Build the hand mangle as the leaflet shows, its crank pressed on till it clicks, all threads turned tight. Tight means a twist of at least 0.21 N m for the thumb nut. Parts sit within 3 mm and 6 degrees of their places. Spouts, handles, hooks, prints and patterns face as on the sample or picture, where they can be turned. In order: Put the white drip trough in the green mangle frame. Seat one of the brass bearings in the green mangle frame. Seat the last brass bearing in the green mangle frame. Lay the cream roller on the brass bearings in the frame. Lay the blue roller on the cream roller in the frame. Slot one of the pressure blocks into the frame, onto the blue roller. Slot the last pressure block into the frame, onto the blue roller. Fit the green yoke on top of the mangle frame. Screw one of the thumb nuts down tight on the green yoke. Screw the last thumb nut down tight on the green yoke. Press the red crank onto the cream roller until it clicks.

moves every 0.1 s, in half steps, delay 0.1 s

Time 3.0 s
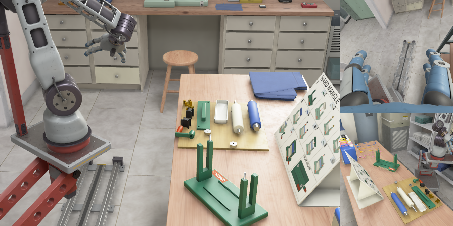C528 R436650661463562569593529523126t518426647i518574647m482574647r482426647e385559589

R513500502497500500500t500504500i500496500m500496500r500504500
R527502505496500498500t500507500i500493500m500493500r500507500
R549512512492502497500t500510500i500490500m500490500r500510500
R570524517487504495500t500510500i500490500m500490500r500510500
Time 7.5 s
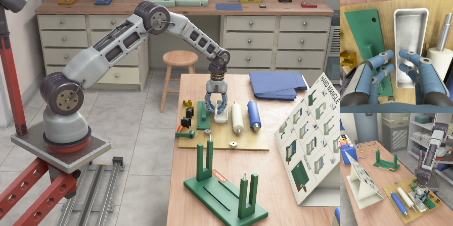C528 R550727683500600501599500486010t518487647i518513647m482513647r482487647e482610643

hold
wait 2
Rt500504500i500496500m500496500r500504500
Rt500506500i500495500m500495500r500505500
Rt500506500i500495500m500495500r500505500
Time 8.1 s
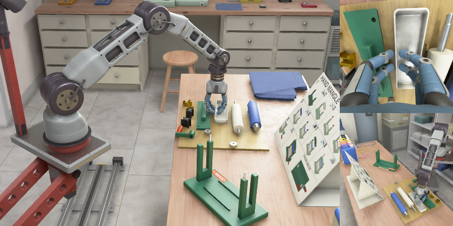C528 R550728683500600501599500486003t518491647i518510647m482510647r482490647e482610643

Rt500506500i500494500m500494500r500506500
Rt500502499i500498499m500498499r500501499
Rt500509495i500487494m500487494r500512494
Rt500517490i500476486m500476486r500523486
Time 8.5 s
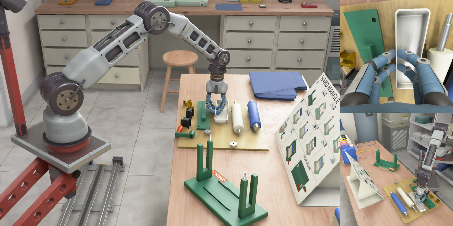C528 R550728683500600501599500486000t518494646i518508647m482507646r482493646e482610643

Rt500522487i500469480m500470481r500530481
hold
R500492500i500470481
R500478500r500528483
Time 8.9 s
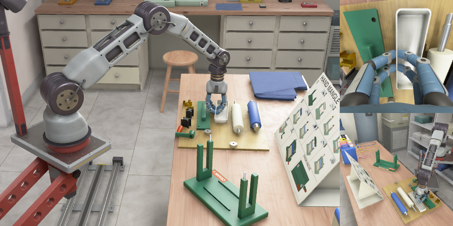C528 R550727683500600501599500486000t518495646i518507646m482507646r482494645e482610643

R500454500500498500500
R499426499500496500500
R500404494500494500500
R499394490500492500500
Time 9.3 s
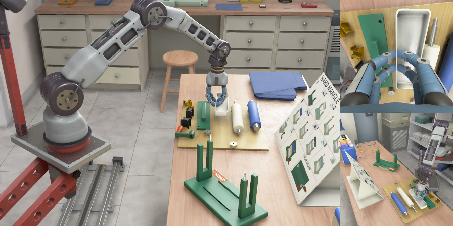C528 R550710682500600501599500490000t518495646i518507646m482507646r482494645e478602640

R498392483500490500500
R498392474499490501500
R498398463499490501500
R497404450500488500500
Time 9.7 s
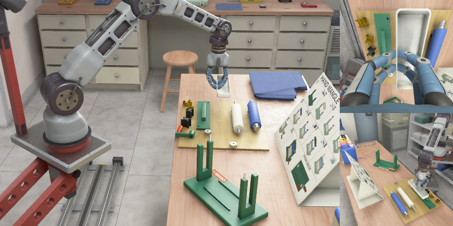C528 R549689677500600500600500497000t518495646i518507646m482507646r482494645e472592634

R495414436500488500500
R496432419500488500500
R495454406500488500500
R492474395499488501500
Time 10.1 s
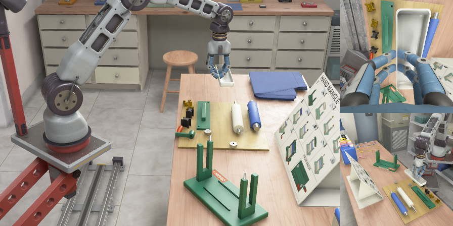C528 R548674657500600501600499507000t518495646i518507646m482507646r482494645e465581623

R492490392499488501500
R492496392500488500500
R492500392500488500500
R494500391499486499500
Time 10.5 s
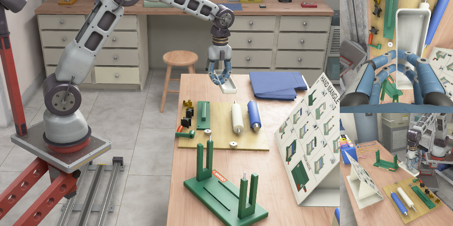C528 R546673636500600501599499515000t518495646i518507646m482507646r482494645e460575612

R493502389497486500500
R491500391499488501500
R492500392500488500500
R494500391500486500500
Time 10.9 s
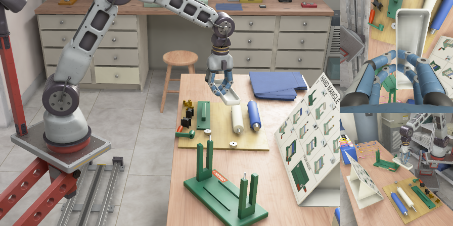C528 R544673612500600501597499525000t518495646i518507646m482507646r482494645e457572602

R494500391500486500500
R494500391500488500500
R492500392497488500500
R494502391497488500500
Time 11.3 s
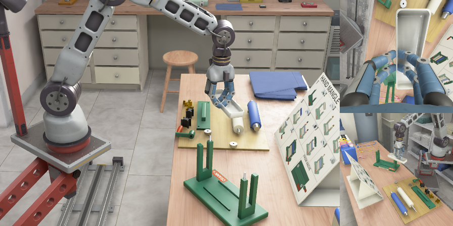C528 R542673585500600500593500536000t518495646i518507646m482507646r482494645e455571593

R494500391500488500500
R494500391500488500500
R492500392499488499500
R492502392499490499500
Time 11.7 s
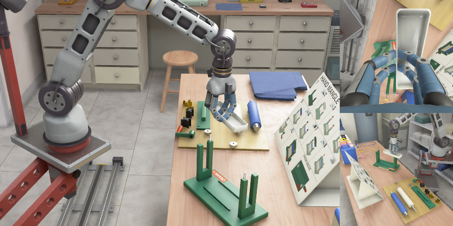C528 R540674561501600501590499544000t518495646i518507646m482507646r482494645e455571584

R494504391500490500500
R494506391499490501500
R494514396499490501500
R495524406500492500500
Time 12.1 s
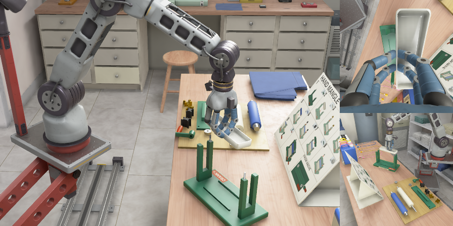C528 R538675541500600501587500550000t518495646i518507646m482507646r482494645e457575574

R495532430499494499500
R497532462499496499500
R499524487
R499510496
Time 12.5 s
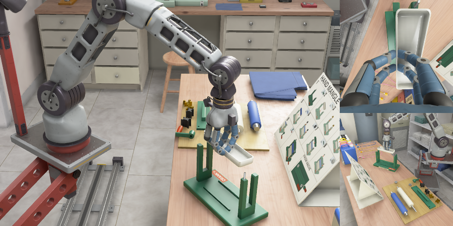C528 R537682531501600501585499552000t518495646i518507646m482507646r482494645e460578568

hold
hold
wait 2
R500512500500498497500
R499526499502496496500
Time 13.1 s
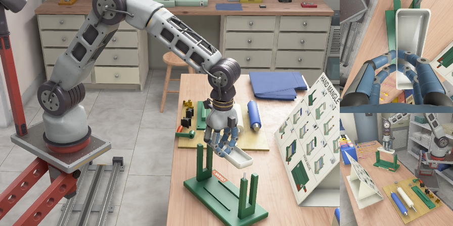C528 R537683531501600500585499553000t518495646i518507646m482507646r482494645e460578568

R497546497
R499562499501498499500
R500570500
R500570500
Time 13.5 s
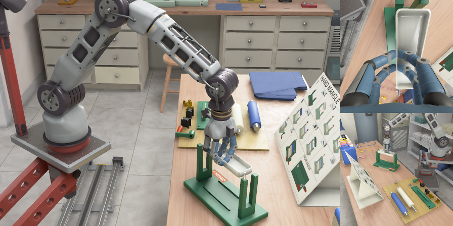C528 R537695530503600501584497554000t518495646i518507646m482507646r482494645e464581566

R500574500
R501572499i500469480r500527484
R500570500
R500566500
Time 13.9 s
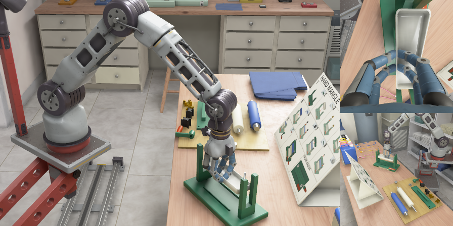C528 R537711530503600501584497554000t518495646i518507646m482507646r482494645e470588562

R500552500
R500532500
R500514500500500497500
hold
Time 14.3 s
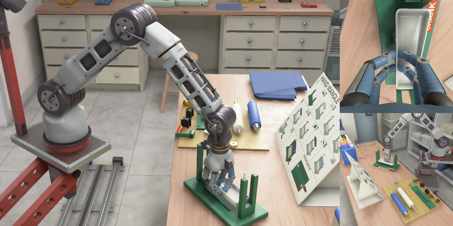C528 R537719530503600501584497554000t518495646i518507646m482507646r482494645e473591561

hold
R500500500
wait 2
R500508500
R499516501
